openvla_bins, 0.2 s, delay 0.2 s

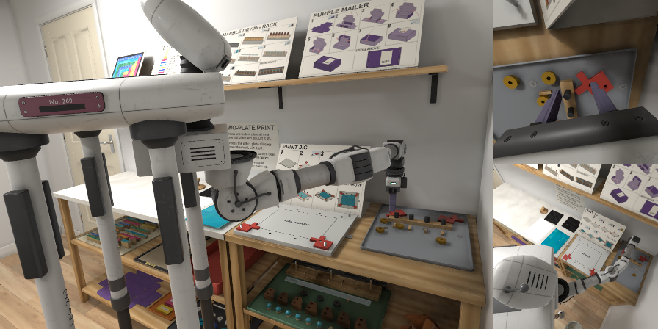R 564 158 1185, 7 97 22, 44 -23 87, 56. Base. Camera 1326, -7 -97 -23

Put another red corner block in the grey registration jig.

132 120 129 129 78 106 153 128 128 128
